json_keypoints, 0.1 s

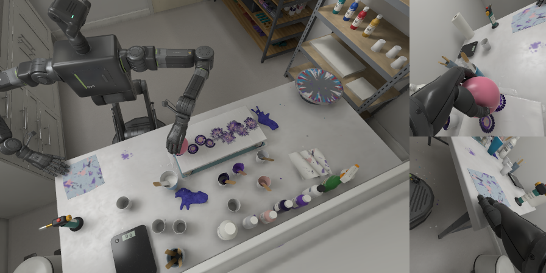R 337 -366 -14, 3 2 -100, 51 86 4, 29, tips 56 104 74, 26 143 97, 4 153 102, -17 145 98, -40 123 85. L 431 336 182, 0 -1 -100, -78 62 -1, 72, tips 16 -1 124, 21 -88 126, 4 -89 125, -12 -86 122, -28 -85 109. Base. Camera 890 395 1097, -46 9 -89, 19 98 0
{"right": {"points": [333.6, -368.2, 106.1, 325.0, -386.6, -14.6, 349.9, -344.5, -12.9], "thumb": [55.6, 104.1, 73.9], "index": [26.3, 143.1, 97.3], "middle": [3.7, 153.1, 101.9], "ring": [-17.4, 145.0, 97.6], "little": [-39.7, 122.9, 85.2]}, "left": {"points": [430.5, 336.9, 302.2, 394.9, 364.8, 181.8, 467.1, 307.3, 182.6], "thumb": [15.6, -1.2, 124.4], "index": [20.7, -87.9, 125.6], "middle": [3.8, -89.2, 125.5], "ring": [-12.2, -85.6, 121.9], "little": [-27.6, -84.9, 109.1]}, "base": [0.0, 0.0, 0.000]}

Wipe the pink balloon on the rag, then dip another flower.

{"right": {"points": [332.9, -368.0, 102.2, 325.0, -383.0, -17.9, 342.4, -353.4, -17.8], "index": [26.3, 143.1, 97.2], "middle": [3.7, 141.1, 113.9], "ring": [-17.4, 144.9, 97.8], "little": [-39.6, 123.0, 85.1]}, "left": {"points": [422.9, 418.5, 308.7, 389.4, 436.5, 188.6, 457.7, 400.8, 188.9], "thumb": [15.6, -8.0, 125.3], "index": [20.7, -85.0, 126.1], "middle": [3.9, -87.5, 125.4], "ring": [-12.9, -83.9, 121.7]}}
